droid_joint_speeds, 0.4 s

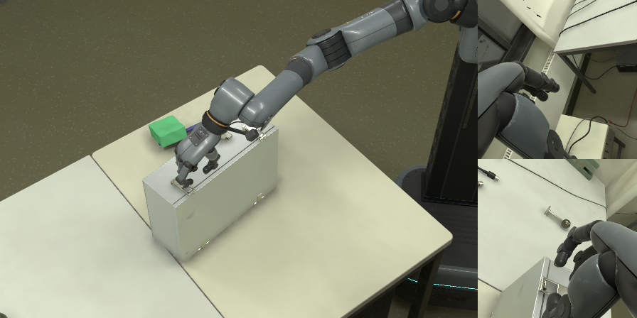R joints 27 64 4 60 35 -69 28, 558 -745 294, 2 -5 -100, 67 -74 5, 19, tips 17 22 107, 26 71 109, 6 43 75, -13 40 67. L joints 102 41 -72 79 -106 81 -118, 604 -47 436, 0 0 -100, -100 0 0, 96, tips 17 13 122, 29 -106 123, 6 -107 125, -18 -107 121. Torso joints 673. Camera 1694 -442 1734, -64 -11 -76, -15 99 -2

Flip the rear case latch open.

[0.32, -0.07, -0.22, -0.57, -0.03, 0.30, -0.12, 0.80, 0.000, 0.000, 0.000, 0.000, 0.000, 0.000, 0.000, 0.000, 0.000, 0.000, 0.000, 0.000, 0.00, 0.00, 0.00, 0.00, 0.00, 0.00, 0.00, 0.00, 0.000, 0.000, 0.000, 0.000, 0.000, 0.000, 0.000, 0.000, 0.000, 0.000, 0.000, 0.000, 0.000]
